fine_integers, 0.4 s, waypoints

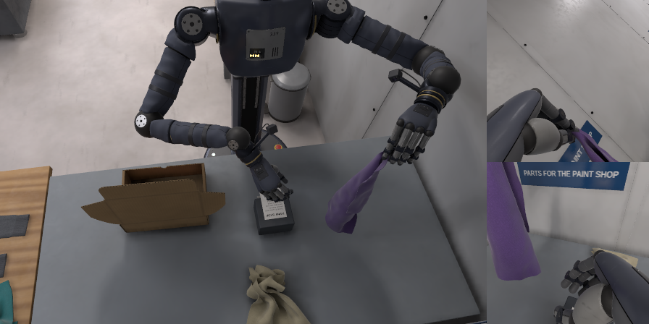R 537 13 207, 3 62 -78, 99 9 11, 26, tips 15 26 124, 21 67 125, 4 67 125, -13 68 121, -28 70 109. L 631 192 515, 55 -43 -71, -44 58 -69, 0, tips 12 -46 124, 22 -50 125, 3 -49 126, -12 -47 121, -28 -49 109. Base. Camera 986 -212 1196, -49 9 -87, 14 99 3
53728,1282,20664,-17406,-19734,-7133,2584,1489,2641,12432,2090,6703,12540,403,6748,12522,-1289,6779,12139,-2766,6998,10897,63107,19191,51514,-9163,24223,-9053,0,1190,-4605,12445,2165,-4952,12543,289,-4877,12561,-1227,-4717,12120,-2790,-4923,10949,0,0,0

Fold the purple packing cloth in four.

54083,1343,20790,-16795,-18296,-7968,2584,1504,2594,12431,2088,6709,12539,405,6755,12519,-1287,6785,12136,-2763,7015,10898,61922,18639,50833,-6567,25947,-9341,0,1973,-8128,10613,1860,-2866,11578,491,-3932,12047,-1224,-4701,12112,-2782,-4920,10949,-2,0,4
